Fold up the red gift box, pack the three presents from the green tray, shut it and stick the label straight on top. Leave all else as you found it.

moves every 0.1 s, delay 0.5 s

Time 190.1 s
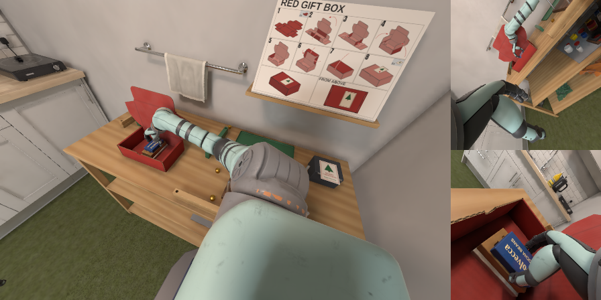C546 R421635386503600508406500534045t513509604i518566605m504567605e508598344 L385617244485598515491514401062t512498604i518423605m503423605e416594150 E434544

R497479463498498501500t500497500i500506500 L500478506508487498500t500501500i500500501m501500500
R495487455498497501500 L499479506508487498500t500493500i500505500m500504500
R495490451498497501500 L499479506507487497500t500502500i500499500m500502500
R495491449497497501500 L499478506507487497500t500501500e500506513
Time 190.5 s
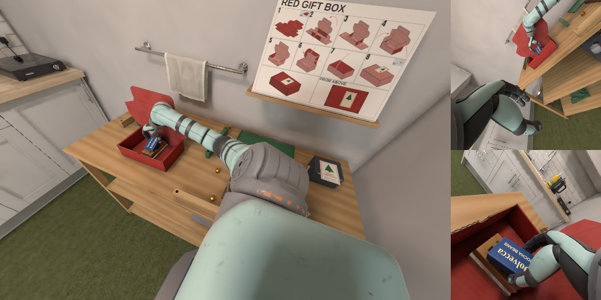C546 R421627385503600508406500534049t513507605i518568605m504569605e509596346 L384607247486596523512525404041t513487604i518433605m503433605e417594150 E434544

R495492449497496501500 L499479506508487497500
R495492450498496501500e492509491 L500479506508487498500
R495491450498497502500e489510490 L500479506507487498500
R495491449497497502500e487508490 L500478507507487497500
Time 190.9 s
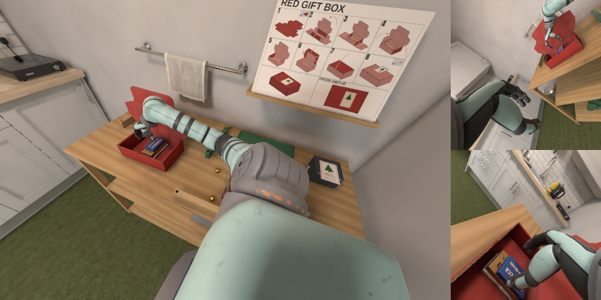C546 R420617371501600507405499532058t513504605i518574605m504574605e510596346 L383598251484594531532535412036t513484604i518436606m504435605e416595152 E434544

R495491450497497501500e485506490 L499478507508487497500
R495491450497497501500 L499479506508487498500
R495491450497497501500 L500479506507487498500
R495490450498497501500 L500478507507487497500
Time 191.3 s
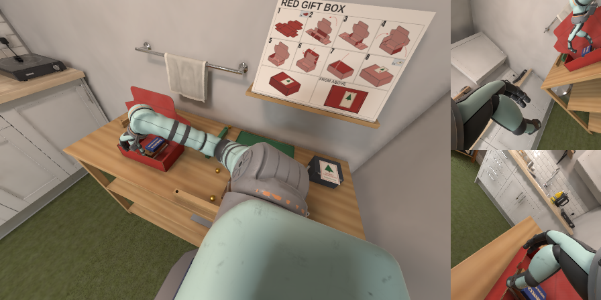C546 R418614349499600504404498527058t513504605i518575605m504574605e508599343 L382589254481590538550542424036t513485604i518436605m503437605e416597158 E434544

R495491450498496502500 L500478507507487497500
R495491451498496502500 L500479507507487497500
R496491454498497501500e477505481 L500480506507488498500
R498494471498498501500 L500487503504492499500
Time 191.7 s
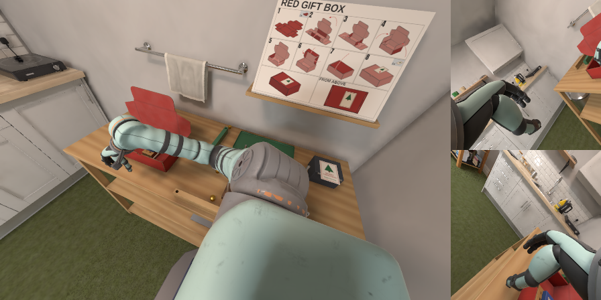C546 R415611327497600500403497523059t513504605i518575605m504574605e502603339 L381580257477587544565548441036t513485604i518436605m503437605e415599166 E434544

R500497490 L501495501
hold
hold
hold
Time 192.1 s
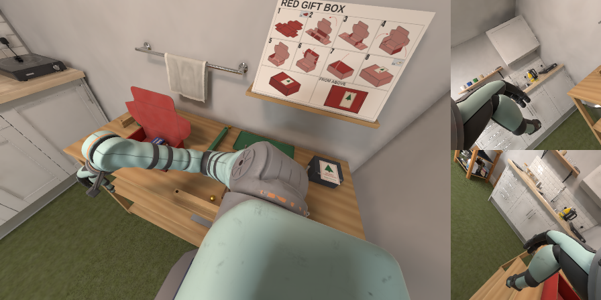C546 R413607305494600498402495518059t513504605i518575605m504574605e493604333 L381571261472583548578549461036t513485604i518436605m503437605e414598177 E434544

hold
B501501498
B503503494
B506507487
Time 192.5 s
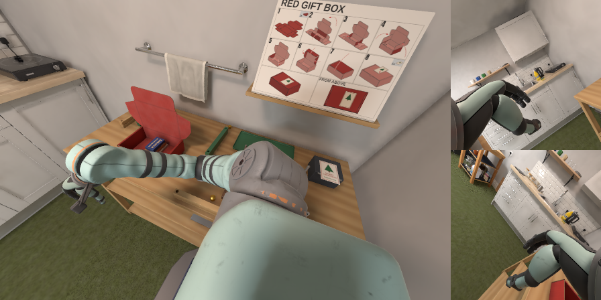C546 R412606298494600496402494517059t513504605i518575605m504574605e490605329 L380568262469581549581550468036t513485604i518436605m503437605e414598182 E434544

B509511480
B512515473
L499499497 B515518466
B519521460
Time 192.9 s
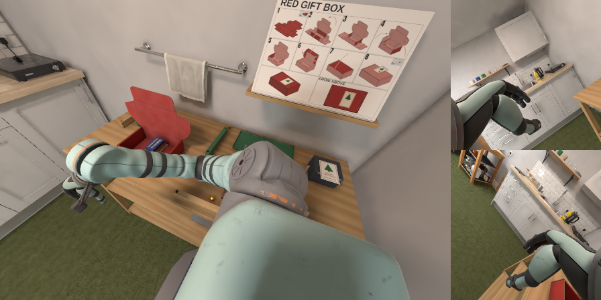C546 R412606298494600496402494517059t513504605i518575605m504574605e489605329 L380568262469581549581550468036t513485604i518436605m503437605e414598181 E434544

B522524455
R500499499 B524527449
B527530443
B529532438
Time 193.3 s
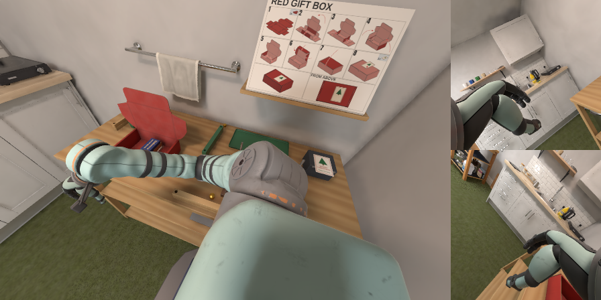C546 R412606298494600496402494517059t513504605i518575605m504574605e489605329 L380568262469582549581550468036t513485604i518436605m503437605e415598181 E434544

B531534433
B534536430
B536538426
B537539423
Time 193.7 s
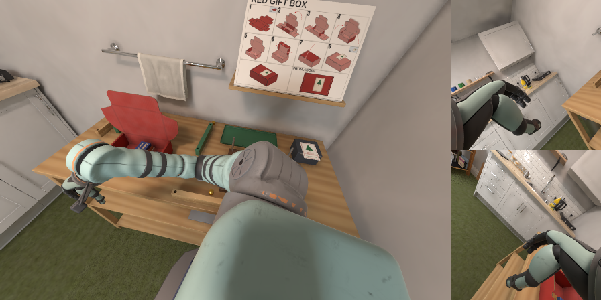C546 R412606298494600496402494517059t513504605i518575605m504574605e489605330 L380568262469582549581550468036t513485604i518436605m503437605e417598180 E434544

B538540421
B539542420
B539542418
B540542417
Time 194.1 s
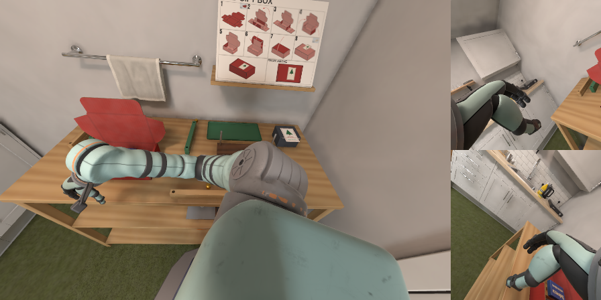C546 R412606298493600496402494517059t513504605i518575605m504574605e489605330 L380568262469581549581550468036t513485604i518436605m503437605e417598181 E434544

B541542417
B540542417
B539542419
B538541420
